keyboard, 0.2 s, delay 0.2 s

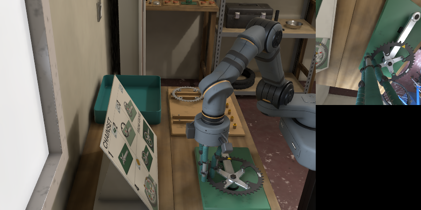R 163 732 864, 0 100 0, 43 0 90, 21. Base. Camera 799, 1 49 87, 100 -2 0

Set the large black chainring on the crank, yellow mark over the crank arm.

> d1 f5 x21
